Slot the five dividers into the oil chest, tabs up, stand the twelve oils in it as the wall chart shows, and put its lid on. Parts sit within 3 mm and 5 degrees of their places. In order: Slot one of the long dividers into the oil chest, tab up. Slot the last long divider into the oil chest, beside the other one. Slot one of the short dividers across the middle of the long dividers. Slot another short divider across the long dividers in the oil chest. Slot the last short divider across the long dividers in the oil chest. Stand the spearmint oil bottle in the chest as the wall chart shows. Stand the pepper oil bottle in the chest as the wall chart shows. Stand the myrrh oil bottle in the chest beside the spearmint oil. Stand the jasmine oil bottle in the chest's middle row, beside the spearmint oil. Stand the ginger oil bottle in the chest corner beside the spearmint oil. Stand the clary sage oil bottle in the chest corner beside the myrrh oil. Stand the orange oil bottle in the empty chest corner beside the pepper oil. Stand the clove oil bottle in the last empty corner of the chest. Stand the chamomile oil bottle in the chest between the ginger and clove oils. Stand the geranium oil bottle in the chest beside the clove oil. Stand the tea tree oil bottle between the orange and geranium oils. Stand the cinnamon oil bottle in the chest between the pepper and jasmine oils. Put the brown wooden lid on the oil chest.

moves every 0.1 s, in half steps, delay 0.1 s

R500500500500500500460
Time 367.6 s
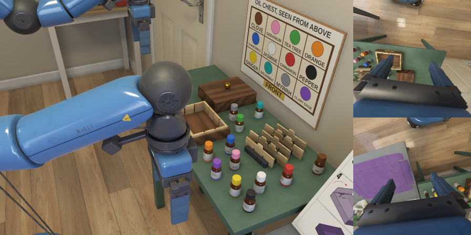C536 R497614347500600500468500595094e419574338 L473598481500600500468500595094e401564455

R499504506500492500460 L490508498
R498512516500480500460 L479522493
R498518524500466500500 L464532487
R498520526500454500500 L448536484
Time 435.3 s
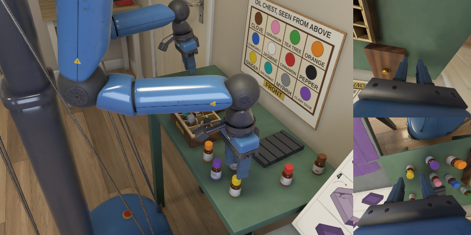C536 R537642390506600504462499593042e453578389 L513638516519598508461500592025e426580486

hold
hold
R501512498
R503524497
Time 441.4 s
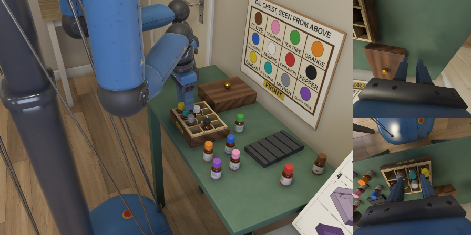C536 R508640458509600504462500592043e472580382 L513638517519598508461500592025e426580486

R546504374502502492500
R542504377500500492500
R542504379501500490500
R539504389501500490500
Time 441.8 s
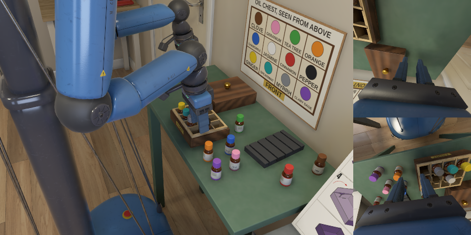C536 R518641431514599507463499593043e456576368 L513638516519598508461500592025e426580486

R536502398500500492500
R529502421
R519502447
R511502472499500497500
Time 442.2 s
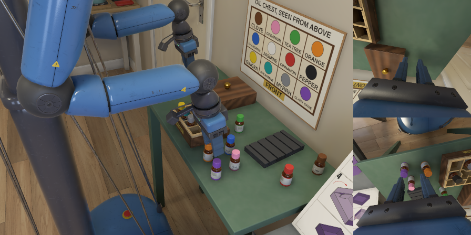C536 R525641409518598508462499593043e441573376 L513638516519598508461500592025e426580486

hold
hold
R499512497
R499524496
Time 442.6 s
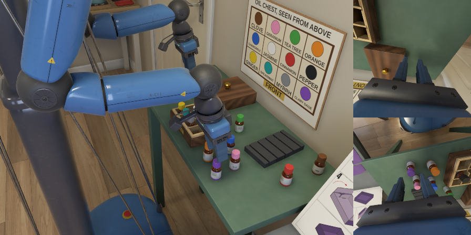C536 R526641406519598508462500593043e439572378 L513638517519598508461500592025e426580486

R501534496
R503536499
R502530501
R500518500500500500460
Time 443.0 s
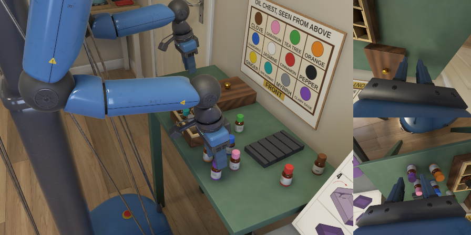C536 R526648405519598508462500593043e440573379 L513638516519598508461500592025e426580486

R498508499500500500460
R500502500500500500460
hold
R500500500500500500462
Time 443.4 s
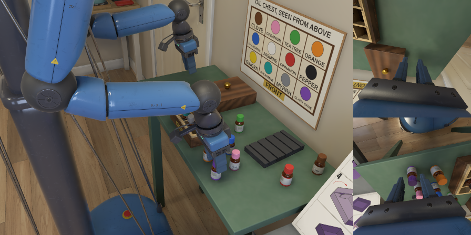C536 R527651405519598508462500593039e441573379 L513638516519598508461500592025e426580486

hold
R500498500
R500486500
R500468500
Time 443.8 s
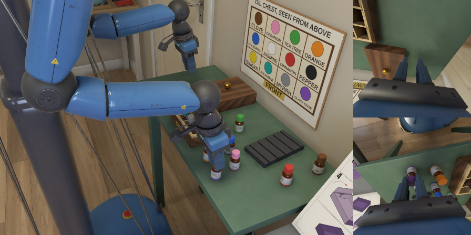C536 R527651405519598508462500593021e441573379 L513638517519598508461500592025e426580486

R499438502
R498414506
R490412524
R485424550
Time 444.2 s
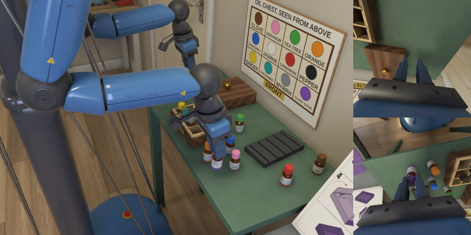C536 R526635406520598508463500593021e439572376 L513638516519598508461500592025e426580486

R477454574
R473484592
R469498606
R465500613
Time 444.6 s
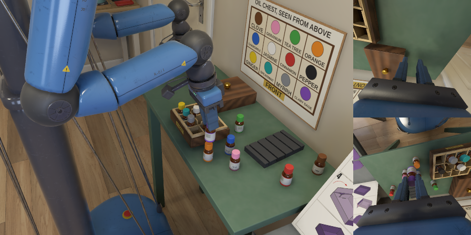C536 R522627421520598507463501593021e447573367 L513638516519598508461500592025e426580486

R468512603
R474530584
R483536553
R493532521
